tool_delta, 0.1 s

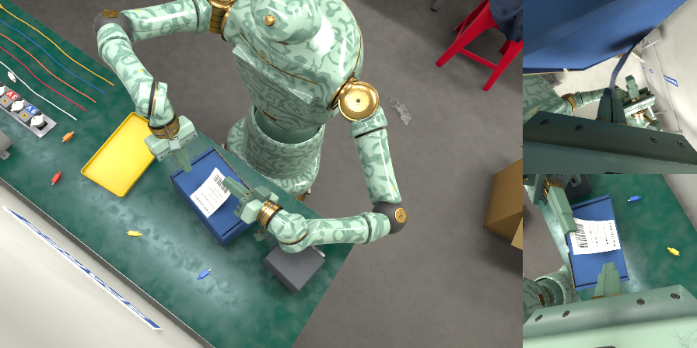R -109 909 395, 30 89 -35, -77 0 -64, 0. L 1 921 359, -73 19 66, -61 -60 -51, 0. Base. Camera 1078, 8 92 39, 100 -9 0

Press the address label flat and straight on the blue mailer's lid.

R500500500500500500501 L508487502501500495499 B500500500
